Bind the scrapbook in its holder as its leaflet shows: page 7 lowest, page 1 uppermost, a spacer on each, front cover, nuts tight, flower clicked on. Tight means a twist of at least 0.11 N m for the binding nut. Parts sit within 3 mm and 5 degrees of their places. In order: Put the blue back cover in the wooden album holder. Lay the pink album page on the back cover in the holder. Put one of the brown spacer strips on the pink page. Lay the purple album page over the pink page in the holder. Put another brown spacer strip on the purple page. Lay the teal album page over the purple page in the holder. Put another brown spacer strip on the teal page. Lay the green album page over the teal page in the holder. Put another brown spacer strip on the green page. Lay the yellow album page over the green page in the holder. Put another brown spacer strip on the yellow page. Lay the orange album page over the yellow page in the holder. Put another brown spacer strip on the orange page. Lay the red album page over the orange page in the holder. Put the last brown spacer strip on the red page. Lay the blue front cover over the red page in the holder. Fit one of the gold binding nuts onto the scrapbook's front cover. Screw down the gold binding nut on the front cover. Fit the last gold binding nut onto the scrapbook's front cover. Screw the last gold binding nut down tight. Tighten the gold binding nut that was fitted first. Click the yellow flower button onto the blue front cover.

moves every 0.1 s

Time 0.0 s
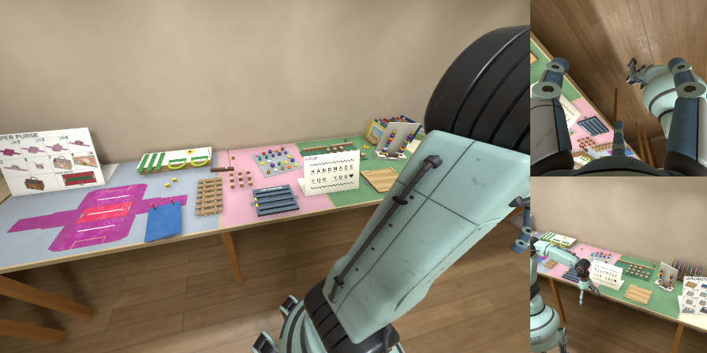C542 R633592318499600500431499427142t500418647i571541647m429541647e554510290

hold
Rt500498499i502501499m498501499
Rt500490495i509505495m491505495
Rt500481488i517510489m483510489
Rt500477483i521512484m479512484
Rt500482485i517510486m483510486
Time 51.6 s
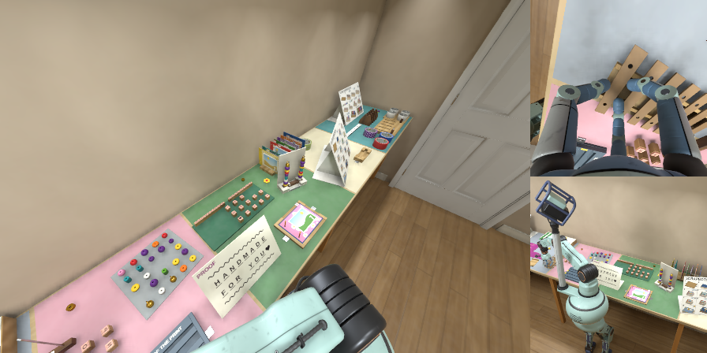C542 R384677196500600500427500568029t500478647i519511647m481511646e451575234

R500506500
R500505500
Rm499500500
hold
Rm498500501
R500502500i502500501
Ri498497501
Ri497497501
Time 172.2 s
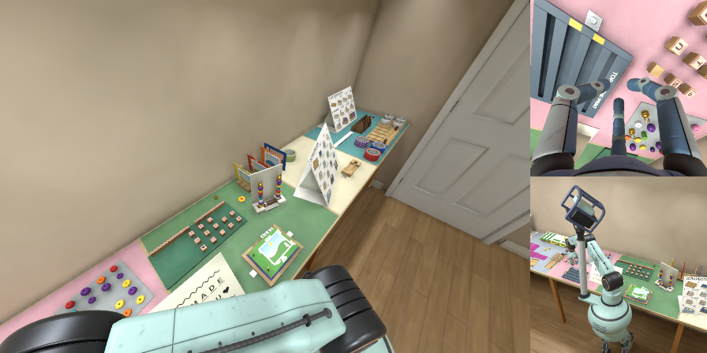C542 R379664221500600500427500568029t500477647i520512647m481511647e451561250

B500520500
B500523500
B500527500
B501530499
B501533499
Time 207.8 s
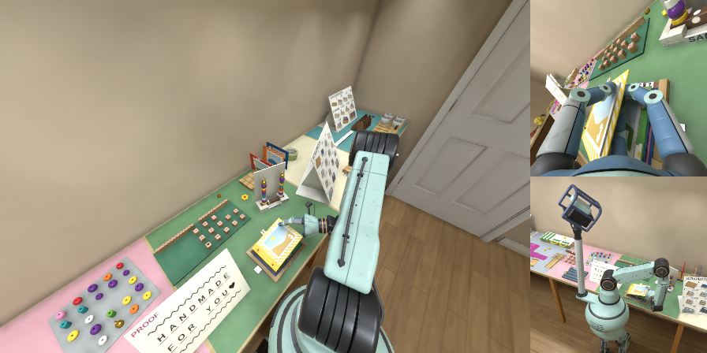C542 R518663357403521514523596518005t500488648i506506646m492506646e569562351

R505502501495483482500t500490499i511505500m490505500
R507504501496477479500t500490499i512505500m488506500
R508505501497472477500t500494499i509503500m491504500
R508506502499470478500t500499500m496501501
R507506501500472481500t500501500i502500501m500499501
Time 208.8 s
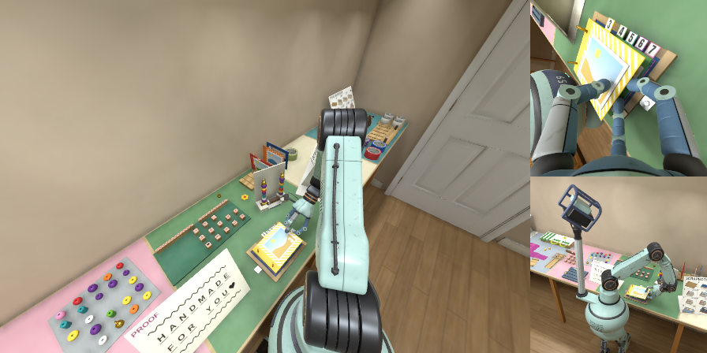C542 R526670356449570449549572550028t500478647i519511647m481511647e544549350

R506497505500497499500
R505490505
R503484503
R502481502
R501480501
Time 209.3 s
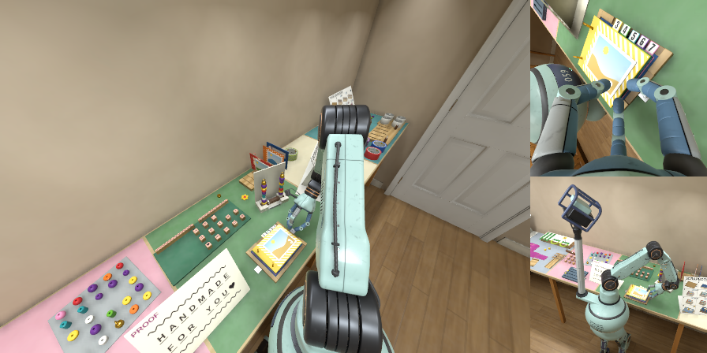C542 R528665358451570448548571551028t500478647i519511647m481511647e544545348

R501483501
R501488500
hold
hold
hold
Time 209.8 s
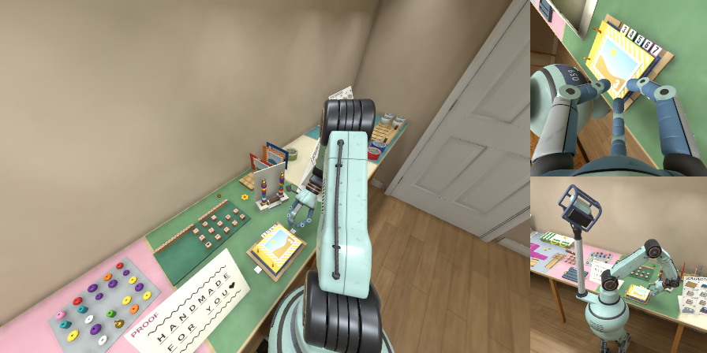C542 R529658358451570448548571551028t500478647i519511647m481511647e543542346

hold
R491495500500498499500m499500500
R480488499501495499500
R465480497502490499500
R453474494502486498500
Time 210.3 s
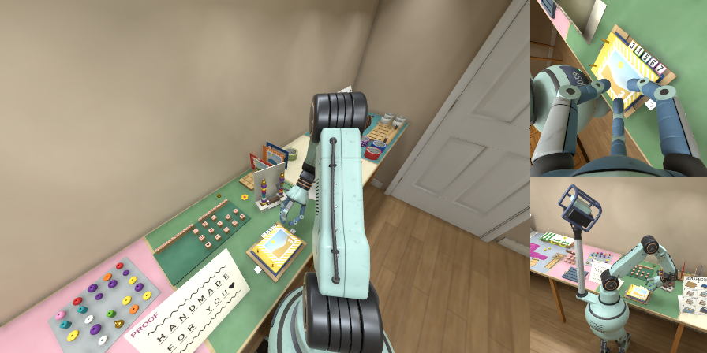C542 R521654357457572445545570556028t500478647i519511647m481511647e536538343

R446473490502484498500
R443475486502483498500
R442478483502483498500
R442481480503483498500
R441484477503482497500
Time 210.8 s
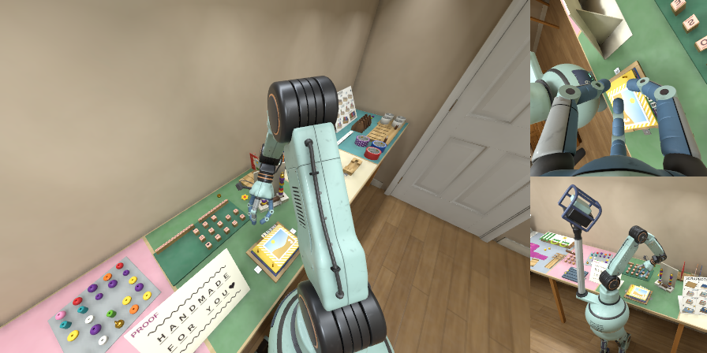C542 R491641349480576439528565571028t500478647i519511647m480511647e515529330

R440488475503482497500
R440492473504483498500
R442495471504483498500
R443498470505483498500
R443501468506484498500
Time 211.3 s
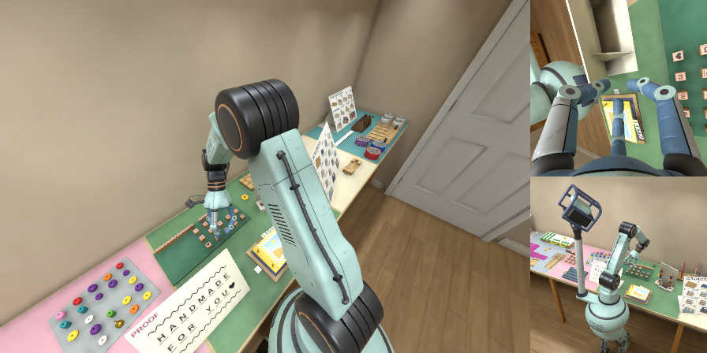C542 R461637334505582443506557582028t500478647i519511647m480511647e496527319

R443503465506485498500
R446506465506485499500
R447508463506486500500
R449510461507487501500
R451511460507487502500
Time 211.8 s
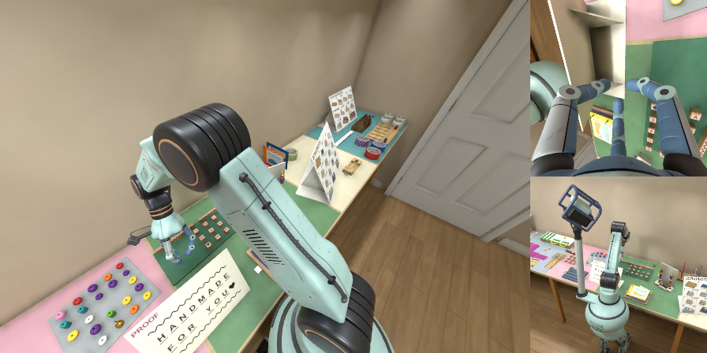C542 R430641313523588459481545587028t500478647i519511647m480511647e478533307

R453512458507488503500
R454513456507488503500
R456513455506489504500
R458513454506489505500
R460513453507489505500
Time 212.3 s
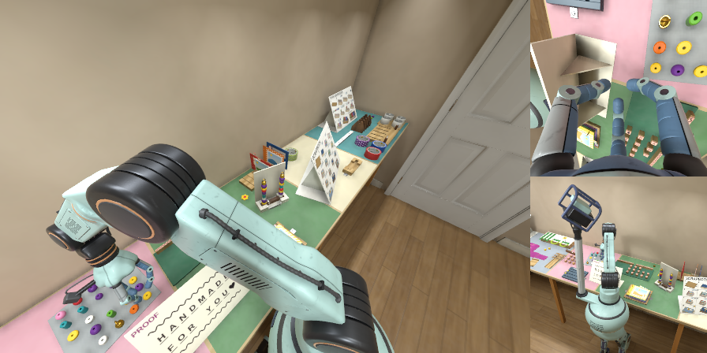C542 R406648289525594476459532585028t500478647i519511647m480511647e463541293

R461514450506490506500
R463514449506490507500
R465513449506490507500
R467512448505491508500
R469512447505491509500
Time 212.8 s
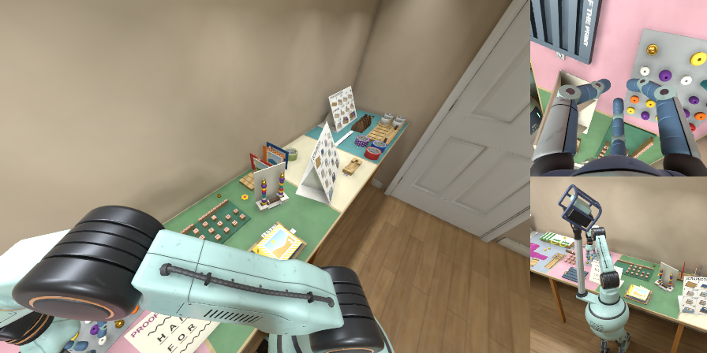C542 R386655261516598491440517579028t500478647i519511647m480511647e453552275

R470511446505490509500
R472509446504490510500
R475507450503491510500
R481505461502493508500
R488503475502496506500
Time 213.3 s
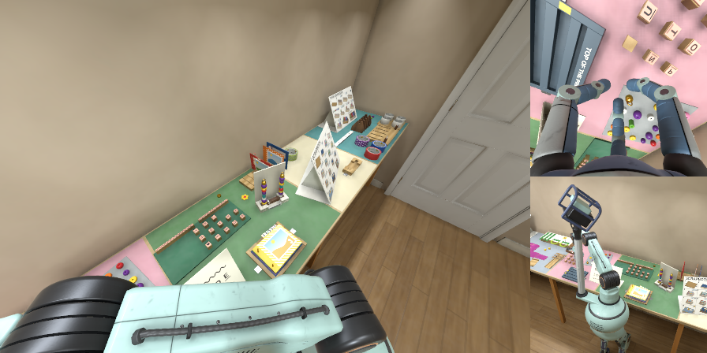C542 R374659238503600499428503569028t500478647i519511647m480511647e449562258

R494501488
hold
hold
hold
B500501500
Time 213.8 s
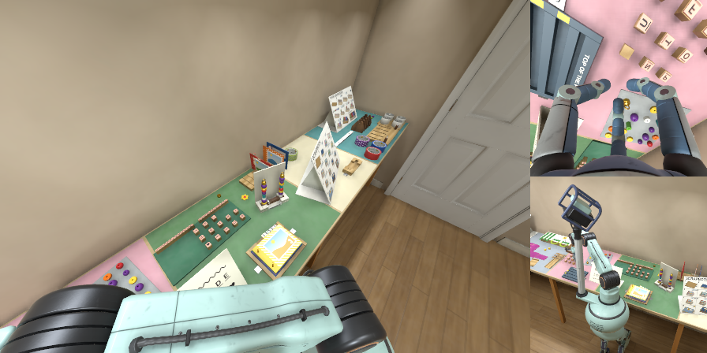C542 R372660234500600500427500568028t500478647i519511647m480511647e449563256

B500504500
B500509500
B500514500
B500518500
B500521500
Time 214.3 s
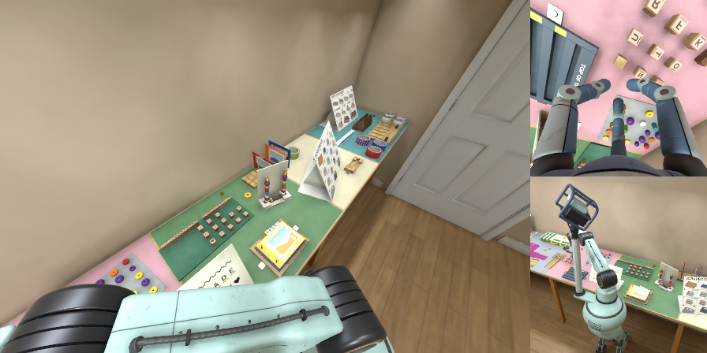C542 R372660234500600500427500568028t500478647i519511647m480511647e449562256

B500525500
B500529500
B500532500
B500534500
B500535500
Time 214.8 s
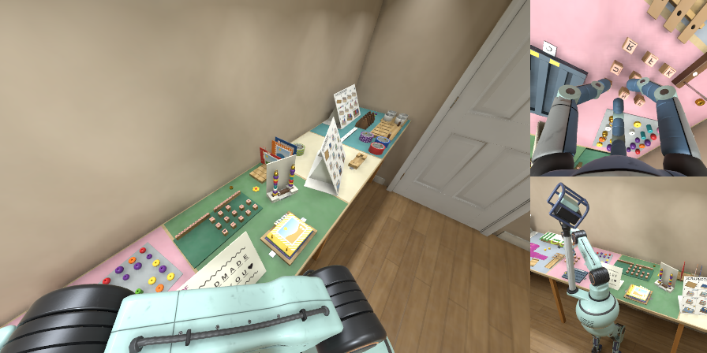C542 R372660234500600500427500568028t500478647i519511647m480511647e450562257

B500537500
B500538500
B500538500
B500538500
B500536500
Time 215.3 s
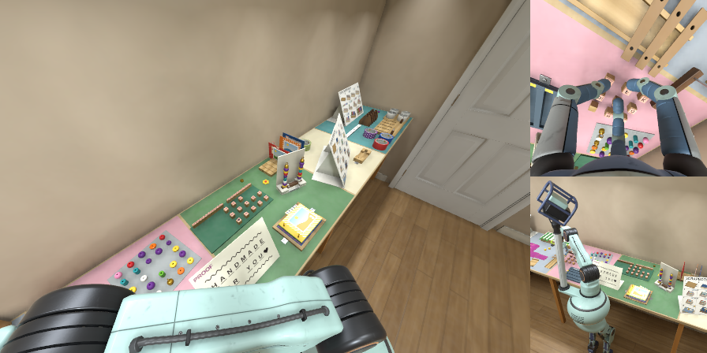C542 R372660234500600500427500568028t500478647i519511647m480511647e449562256

B500535500
B500533500
B500530500
B500527500
B500525500
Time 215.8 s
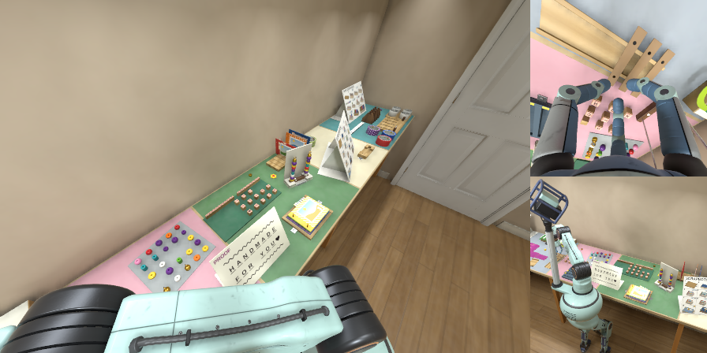C542 R372660235500600500427500568028t500478647i519511647m480511647e449562256

B500521500
B500516500
B500512500
B500508500
hold
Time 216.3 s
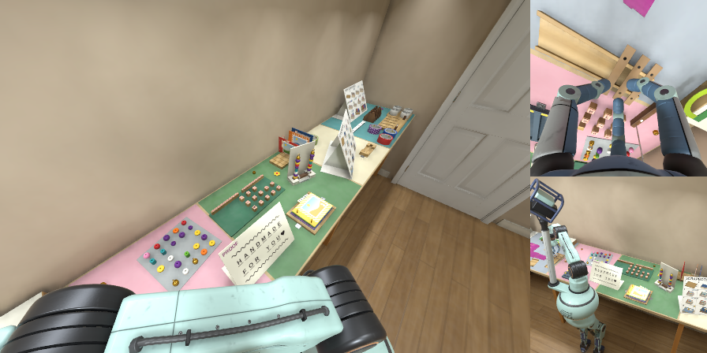C542 R372660235500600500427500568028t500478647i519511647m480511647e449562256

hold
hold
hold
hold
R500503500
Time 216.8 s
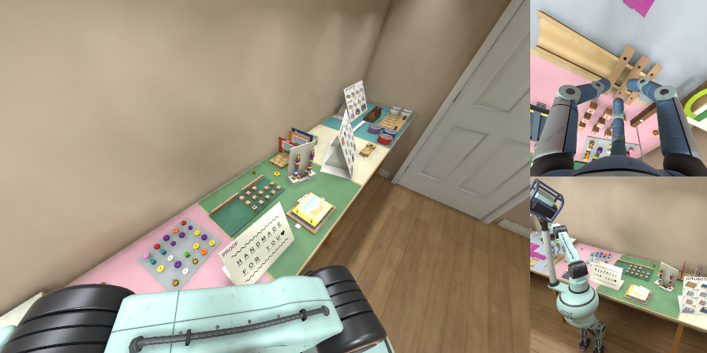C542 R372660235500600500427500568028t500478647i519511647m480511647e449562256

R500507501
R501513502
R501517503
R502520503
R502519503
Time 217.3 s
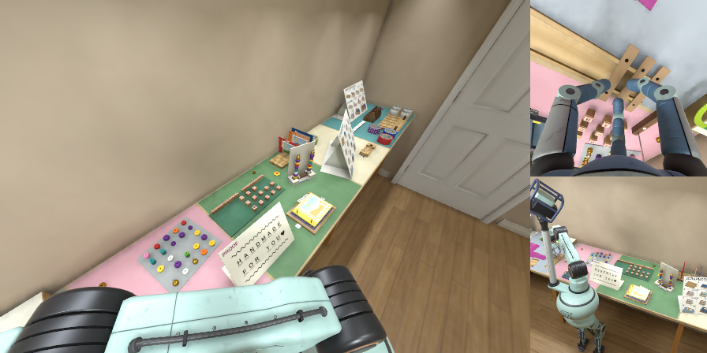C542 R373668236500600500427500568028t500478647i519511647m480511647e448566256

R501514502
R500509501
hold
hold
hold
R500505500
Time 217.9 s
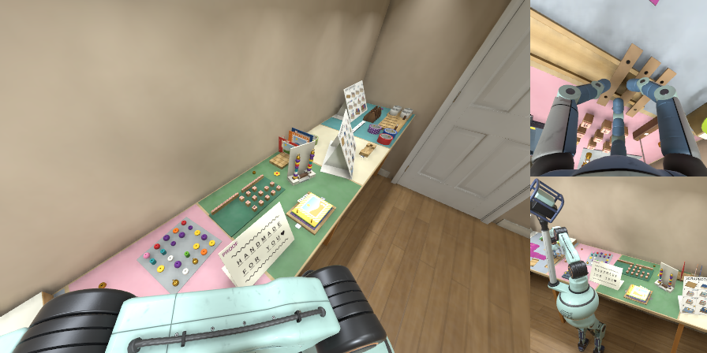C542 R373671236500600500427500568028t500478647i519511647m480511647e447568256

R500509500
R500511500
R500511500
R500511500
R500509500
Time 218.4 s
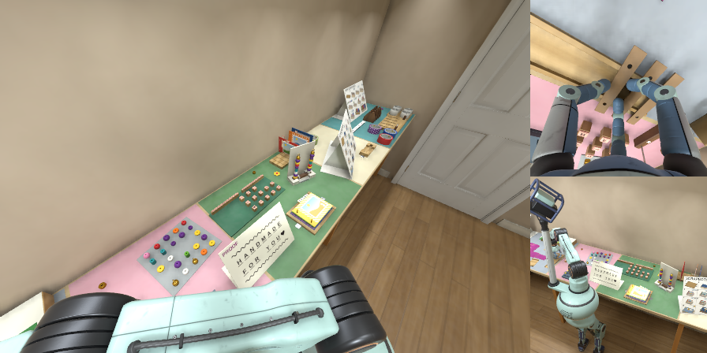C542 R373677236500600500427500568028t500478647i519511647m480511647e446571256

R500507500
R500506500i501500500
hold
Ri503500501m499500500
Ri504500501
Ri505500501m499501500
Ri499497501m499500500
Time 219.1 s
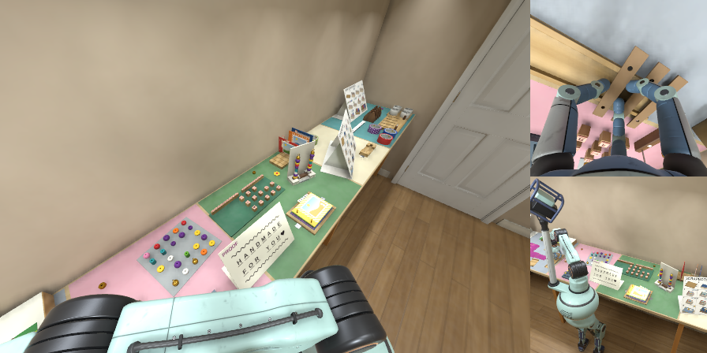C542 R373679236500600500427500568027t500477647i516511646m482511646e445572256

hold
Ri498497501
Ri497497500
Ri496496500
Ri496496500
Ri495496500
Ri494495499
Ri494495499
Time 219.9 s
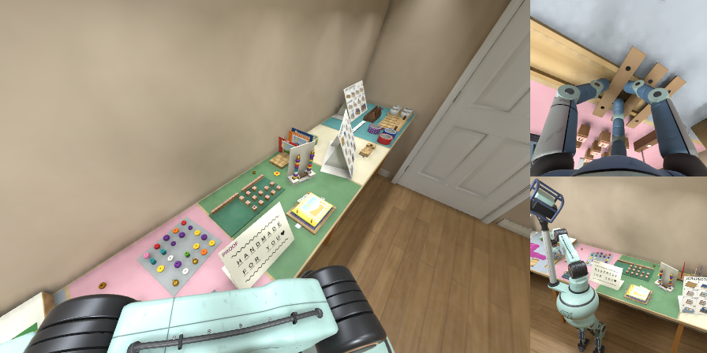C542 R372678236499600500427500568025t500476647i512509648m481511646e445572256

R502503500t500504498i496496497m502499499
hold
Rt500504499
R501501500m501499500
R500497500i497496499
R501491501
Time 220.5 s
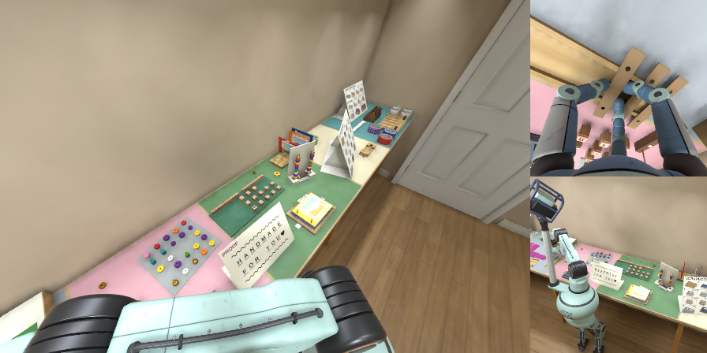C542 R373678236500600500427500568023t500477647i512509647m482511646e445572256

R502482504500500499500
R506474509501500498500
R513471521501501496500
R521471534502502494500i498495498
R527474543502503493500
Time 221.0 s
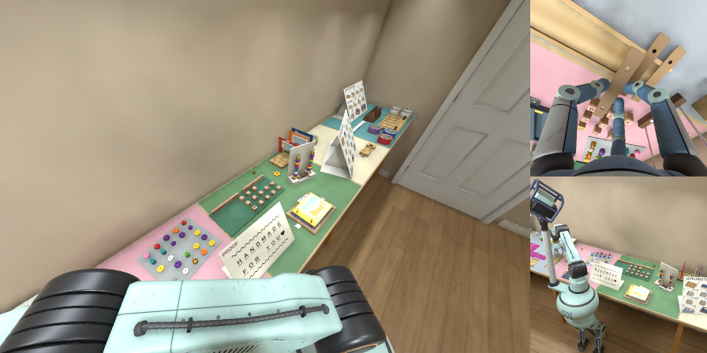C542 R379665245505600502428502569023t500477647i512509647m482510646e449560261

R530475547502504493500
R531476550502505493500
R531478551502505493500
R531481552501506493500
R531482554500507494500
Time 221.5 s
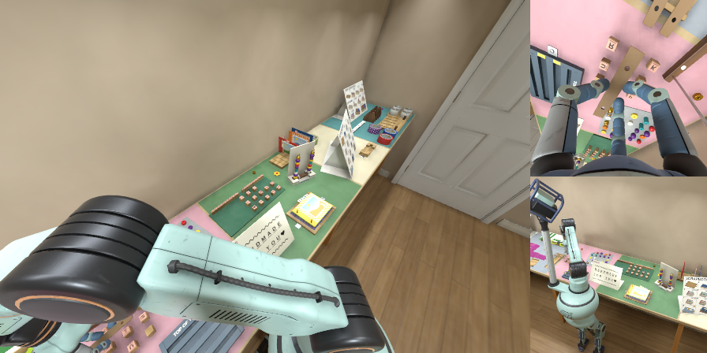C542 R395653272516599503435509576023t500476647i512508647m482510646e458544275

R530484554499508495500m499498500
R531486556499509496500
R530489556499510497500
R530491555499511498500
R530493555499511499500
